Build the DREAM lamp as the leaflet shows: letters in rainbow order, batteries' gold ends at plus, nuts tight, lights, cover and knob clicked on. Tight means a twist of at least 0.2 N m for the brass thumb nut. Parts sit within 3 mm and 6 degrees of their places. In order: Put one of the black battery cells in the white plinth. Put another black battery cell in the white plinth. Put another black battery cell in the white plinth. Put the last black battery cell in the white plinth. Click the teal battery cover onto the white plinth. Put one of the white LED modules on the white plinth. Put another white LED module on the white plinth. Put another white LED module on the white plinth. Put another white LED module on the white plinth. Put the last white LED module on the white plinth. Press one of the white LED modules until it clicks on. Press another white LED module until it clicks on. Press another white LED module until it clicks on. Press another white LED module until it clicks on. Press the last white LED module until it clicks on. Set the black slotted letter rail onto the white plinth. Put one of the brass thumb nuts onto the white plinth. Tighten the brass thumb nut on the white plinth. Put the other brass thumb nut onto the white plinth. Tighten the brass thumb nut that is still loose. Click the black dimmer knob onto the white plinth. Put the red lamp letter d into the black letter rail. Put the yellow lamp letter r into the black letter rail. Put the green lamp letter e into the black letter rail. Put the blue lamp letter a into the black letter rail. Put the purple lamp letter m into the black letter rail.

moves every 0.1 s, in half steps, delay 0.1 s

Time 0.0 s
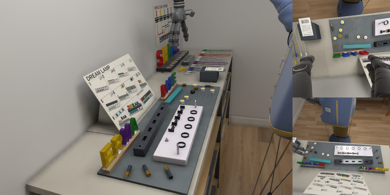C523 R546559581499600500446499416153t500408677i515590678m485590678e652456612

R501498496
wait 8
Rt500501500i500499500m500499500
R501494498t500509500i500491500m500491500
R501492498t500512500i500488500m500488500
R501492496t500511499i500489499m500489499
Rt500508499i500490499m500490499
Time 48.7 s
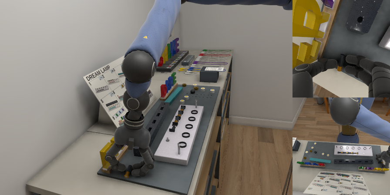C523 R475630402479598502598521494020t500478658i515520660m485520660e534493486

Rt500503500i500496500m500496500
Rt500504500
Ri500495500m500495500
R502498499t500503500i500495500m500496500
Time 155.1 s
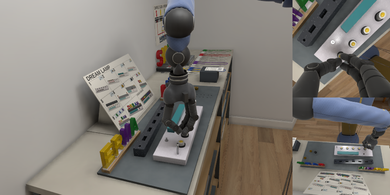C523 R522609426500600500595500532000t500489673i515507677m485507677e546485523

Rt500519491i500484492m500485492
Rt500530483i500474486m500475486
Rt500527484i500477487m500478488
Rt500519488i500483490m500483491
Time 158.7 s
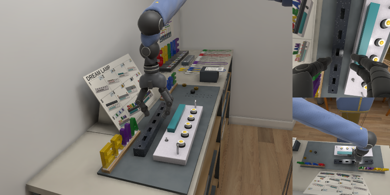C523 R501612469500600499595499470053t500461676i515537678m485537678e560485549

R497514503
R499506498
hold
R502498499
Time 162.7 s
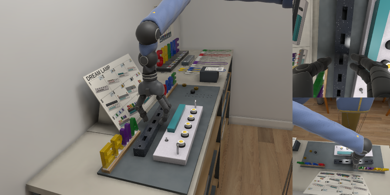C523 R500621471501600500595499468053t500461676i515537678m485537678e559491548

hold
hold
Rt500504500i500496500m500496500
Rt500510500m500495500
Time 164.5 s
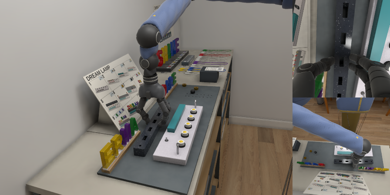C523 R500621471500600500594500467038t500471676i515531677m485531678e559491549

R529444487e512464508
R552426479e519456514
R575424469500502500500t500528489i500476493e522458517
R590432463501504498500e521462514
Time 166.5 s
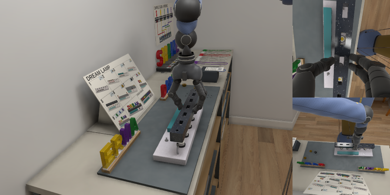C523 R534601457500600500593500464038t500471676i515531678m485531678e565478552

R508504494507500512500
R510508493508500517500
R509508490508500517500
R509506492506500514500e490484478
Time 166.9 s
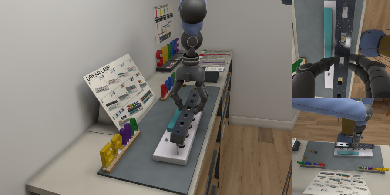C523 R535603456491600504593510464038t500471676i515531678m485531678e562477549

R508506494506500514500e489472472
R505508495506500510500e491474479
R505508495503500505500e494484484
R498504499e501492496
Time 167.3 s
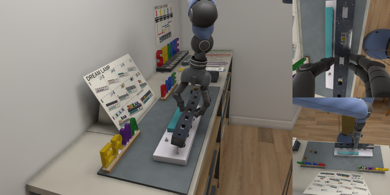C523 R536605455483598508591519464038t500471676i515531678m485531678e560472543

R493502502e504502507
R491500502494500490500e512512522
R489498501491500479500
R489502501491500474500
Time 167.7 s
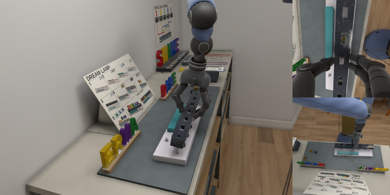C523 R535606456487599506592514464038t500471676i515531678m485531678e561472545

R492504500492500477500
R496502499494500486500
hold
hold
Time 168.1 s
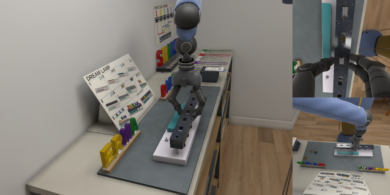C523 R534607457501600500593499464038t500471676i515531678m485531678e563475548

hold
hold
hold
hold
R501508498
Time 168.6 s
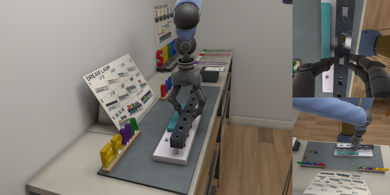C523 R534607457501600500593500464038t500471676i515531678m485531678e563476549

R501520496
R501530496
R501534498
R501528496501500498500
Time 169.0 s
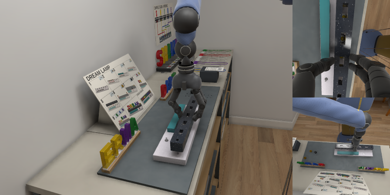C523 R534611457501600500593499464038t500471676i515531678m485531678e561479548

R503520497e495512496
Re499504498
hold
hold
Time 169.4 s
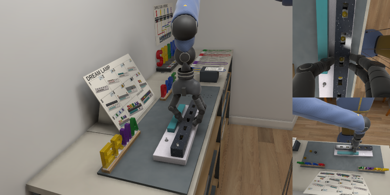C523 R534616457502600500593499464038t500471676i515531678m485531678e560482547

R501500498t500514496i500489497m500488497
Rt500499500i500499500m500499500
Rt500498500i500501500m500501500
Rt500498500i500503500m500503500
Rt500498500i500503500m500503500
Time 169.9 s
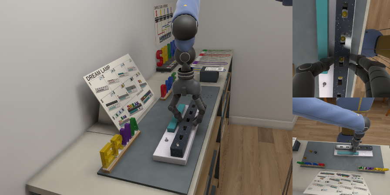C523 R534616457502600500593499464042t500468676i515532678m485532678e560482548

hold
R503498497
Rt500498500
Rt500498500
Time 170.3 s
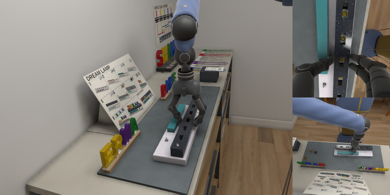C523 R534616457502600500593499464046t500466676i515535678m485535678e560482547

Rt500498500
hold
hold
R501482498
R501466498
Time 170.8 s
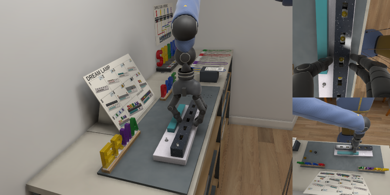C523 R534615457502600500593499464048t500464676i515535678m485535678e560481548

R501460498
R501468496
R501480496
hold
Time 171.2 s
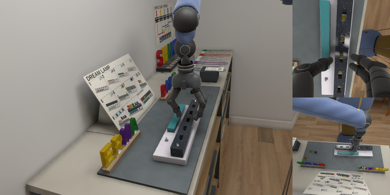C523 R534609456501600500593499464048t500464676i515535678m485535678e562478548

R501498498
hold
Rt500499500m500501500
Rt500491503i500508502m500508502
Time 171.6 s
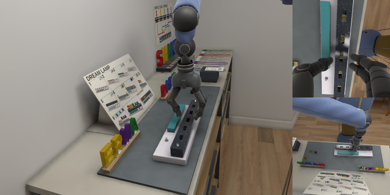C523 R534609457502600500593499464048t500464676i515535678m485535678e562477548

Rt500473506i500525505m500525505
Rt500456503i500544503m500541503
Rt500458498i500544498m500541498
Rt500469494i500531495m500531495
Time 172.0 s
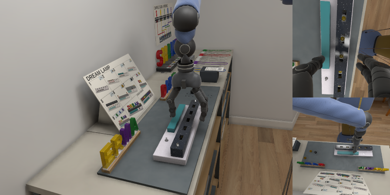C523 R534609457502600500593499464116t500430682i515568683m485567683e562477548

Rt500485496m500517496
hold
hold
R503486505t500504500i500497500m500497500
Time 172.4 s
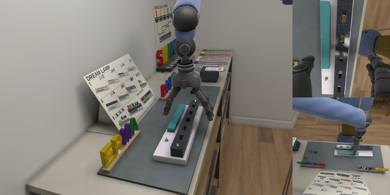C523 R534609457502600500593499464153t500408677i515590678m485590678e562477548

R506476516500496500500t500512500i500489500m500488500
R513474535500492500500i500489500e534478535
R518480553500490500500t500510499i500490499m500490499
R519484564500490500500t500508499i500490499m500490499
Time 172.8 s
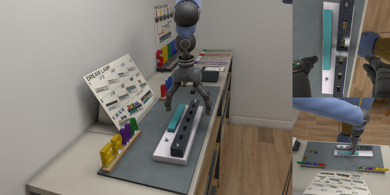C523 R536605464501600500595499468135t500420677i515577679m485577679e569473555

R519490566500488500500t500507500i500489500m500489500
R519494566502488501500t500506500i500488500m500489500e552492552
R519494564502488501500t500506500i500488500m500488500
R519496564500488500500t500507500i500488500m500489500
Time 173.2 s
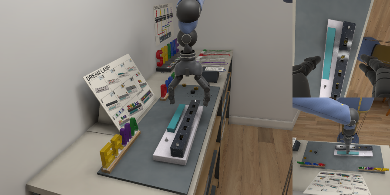C523 R540603479501600500597499477112t500429677i515563678m485563678e580471566

R519498566500490500500t500508500i500488500m500488500
R520498568502490501500t500508500i500488500m500488500
R521498566502488501500t500509500i500488496m500488497e558500546
R519500564500488500500t500509500i500488491m500488491e559500542
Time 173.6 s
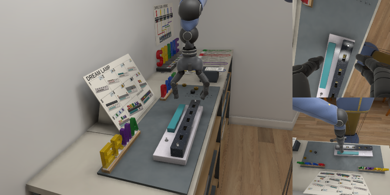C523 R544603494501600500599499485087t500439677i515548677m485549677e592472577

R517500563500488500500t500510500i500487484m500487485
R519502566502488501500t500509500i500488486m500488486
R521502566502490501500t500511494i500490491m500490491
R521504566500490500500t500512489i500490497m500490496e562512536
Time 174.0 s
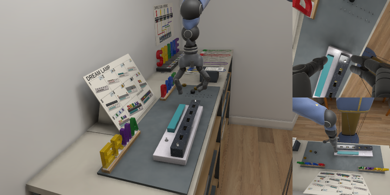C523 R548604508500600500600500494058t500451676i515532661m485532661e606473586

R519504566500488500500t500512485i500494500m500493499e563508535
R519504566502488501500t500512487i500496500
R519504564502488501500t500509493i500498500
R519504564502488501500t500507497
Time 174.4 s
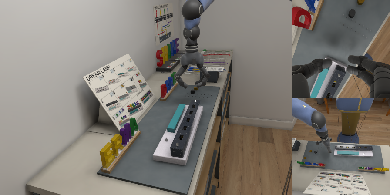C523 R552606523500600500600500503036t500467659i515526660m485526660e619475593

R519506566502490501500t500505500e563512528
R519508566500490500500t500495502i500498499m500498499e563512526
R519506566500488500500t500503500i500500499m500499500
R519508564502488501500i500501500
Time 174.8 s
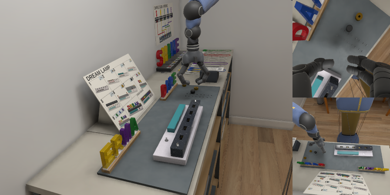C523 R556608537500600499599500511034t500468660i515524660m485524660e633477599

R519508564502490501500i500501500
R519510566502490501500e555516518
R519512564502488501500e555520518
R517514563502488501500e557540520
